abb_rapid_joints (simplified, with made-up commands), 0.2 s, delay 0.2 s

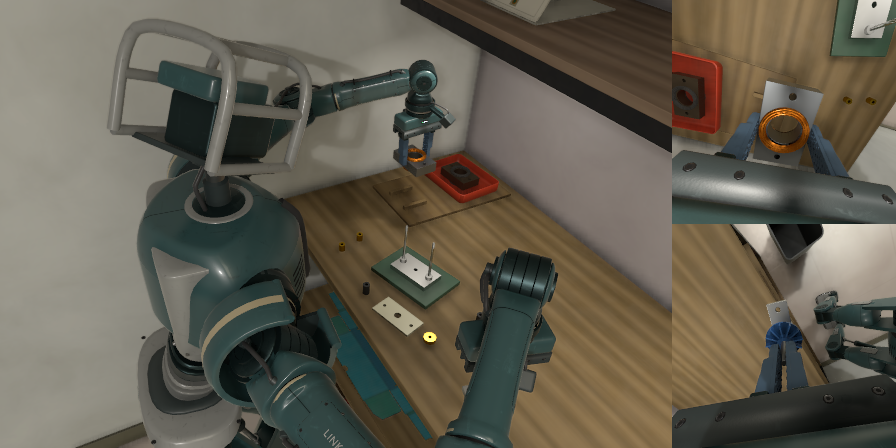R joints 130 77 -103 122 -69 107 -33, 331 -329 270, 0 0 -100, -98 18 0, 7. L joints 88 49 -72 70 82 -104 -60, 551 370 194, 1 0 -100, -98 -18 -1, 59. Torso joints 376. Base. Camera -29 -704 930, 26 74 -62, 95 -32 1
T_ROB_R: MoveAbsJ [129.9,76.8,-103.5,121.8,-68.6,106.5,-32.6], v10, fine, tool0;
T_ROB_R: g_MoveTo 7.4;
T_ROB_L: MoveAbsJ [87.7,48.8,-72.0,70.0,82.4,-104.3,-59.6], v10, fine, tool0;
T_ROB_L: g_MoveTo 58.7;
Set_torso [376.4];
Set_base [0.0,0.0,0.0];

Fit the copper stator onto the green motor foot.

T_ROB_R: MoveAbsJ [130.1,76.9,-103.3,121.9,-68.4,106.7,-32.6], v10, fine, tool0;
T_ROB_R: g_MoveTo 0.2;
T_ROB_L: MoveAbsJ [87.0,46.9,-72.2,87.3,86.7,-105.3,-34.3], v400, fine, tool0;
T_ROB_L: g_MoveTo 48.9;
